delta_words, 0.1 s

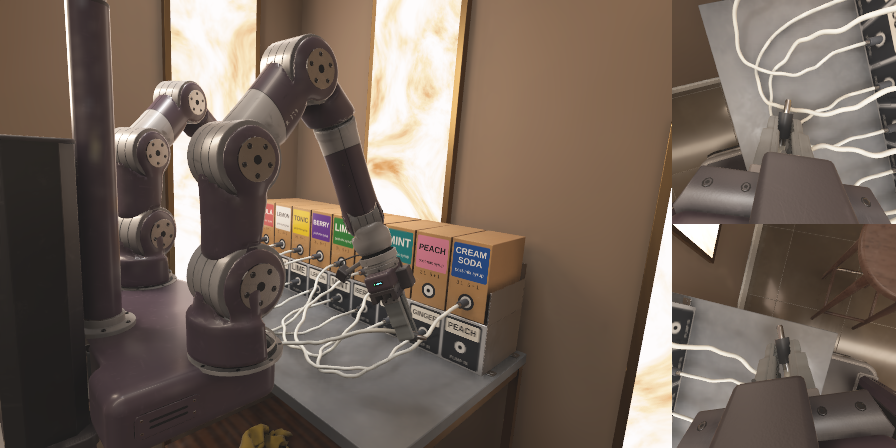R 144 303 676, 40 91 -13, -38 4 -93, 17. L -308 303 1152, -11 91 40, 95 -3 32, 16. Base. Camera 488, 1 16 99, 100 -5 0

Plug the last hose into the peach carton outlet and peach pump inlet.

R right 28 up 31 away 21 tipaway 2 ccw 7 tipright 1 close 16 L right 50 up 32 near 2 cw 8 tipright 1 close 16 B500500500
